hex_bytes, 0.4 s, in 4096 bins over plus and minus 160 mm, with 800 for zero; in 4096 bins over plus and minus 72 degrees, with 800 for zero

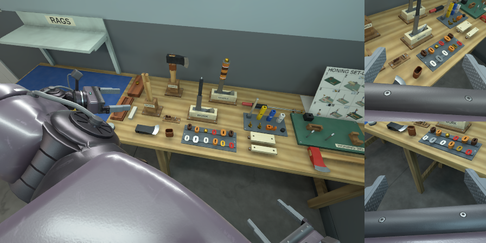R 252 562 84, -42 42 80, 89 4 45, 110. L -232 455 458, 79 42 45, 54 -10 -84, 110. Base. Head 45 52. Camera 831, 0 79 61, 100 0 0

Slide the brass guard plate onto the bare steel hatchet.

7FE807807800800800000803804805800800800000AAA81B94C800800
